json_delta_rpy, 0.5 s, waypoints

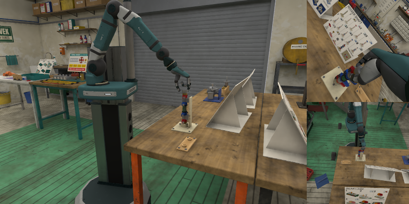R 23 514 231, 0 0 -100, -4 100 0, 17, tips 19 27 124, 15 75 126, 7 43 74. Base. Camera 1189 609 471, -94 -22 -26, -22 98 -2

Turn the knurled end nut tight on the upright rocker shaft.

{"arm": {"position": {"x": 19.7, "y": 2.1, "z": -0.9}, "rotation": {"roll": 0.1, "pitch": -0.2, "yaw": -2.1}, "grip": 0.21, "thumb": {"thumb_x": -3.0, "thumb_y": -5.0, "thumb_z": 1.0}, "index": {"index_x": -0.5, "index_y": -4.9, "index_z": -0.9}, "middle": {"middle_x": 0.0, "middle_y": 0.0, "middle_z": 0.1}}}
